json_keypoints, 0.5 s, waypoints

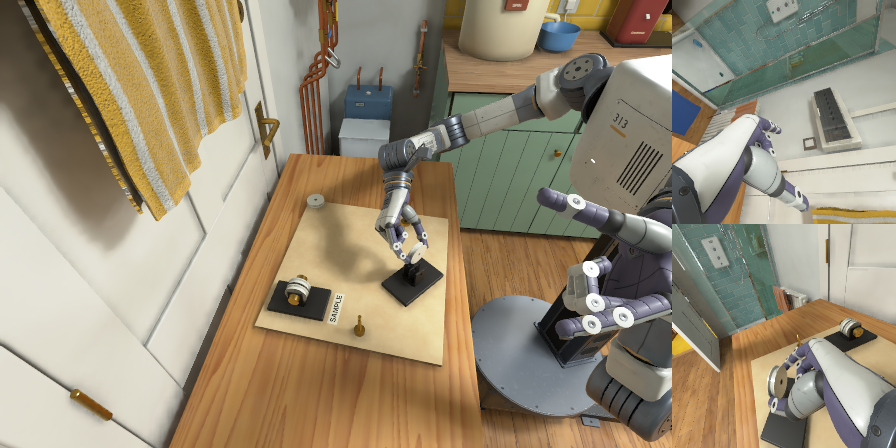R 535 -8 120, -36 67 -64, 88 48 1, 28, tips 15 17 124, 16 75 125, 6 45 63, -10 43 56, -22 41 51. L 564 311 481, 95 -26 17, -31 -90 32, 72, tips 15 12 123, 15 -105 124, 6 -43 74, -10 -40 66, -21 -39 59. Camera 779 467 730, -11 -69 -71, -98 20 -4
{"right": {"points": [578.8, -88.8, 196.8, 514.3, -19.4, 119.3, 556.3, 3.6, 119.8], "thumb": [14.7, 17.2, 124.3], "index": [15.8, 75.4, 125.3], "middle": [6.2, 44.9, 62.7], "ring": [-10.0, 43.1, 55.8], "little": [-21.8, 41.4, 51.0]}, "left": {"points": [450.2, 342.3, 460.1, 550.0, 269.7, 495.7, 578.2, 351.8, 466.2], "thumb": [15.1, 12.3, 123.0], "index": [15.0, -105.4, 123.7], "middle": [6.2, -43.3, 74.5], "ring": [-10.0, -40.1, 66.3], "little": [-21.5, -38.8, 59.5]}}

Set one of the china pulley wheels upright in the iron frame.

{"right": {"points": [573.0, -83.6, 181.5, 514.1, -7.9, 107.6, 543.2, 7.6, 107.5], "thumb": [17.7, 44.2, 117.3], "index": [17.8, 50.4, 118.9], "middle": [6.3, 45.0, 62.7], "ring": [-10.2, 43.4, 55.6], "little": [-21.3, 41.4, 50.9]}, "left": {"points": [450.0, 342.0, 460.1, 549.9, 269.5, 495.7, 577.9, 351.8, 466.2], "thumb": [15.0, 12.0, 123.1], "index": [15.4, -105.7, 124.2], "middle": [6.4, -43.9, 74.9], "ring": [-10.5, -39.9, 66.3], "little": [-20.9, -39.1, 60.1]}}
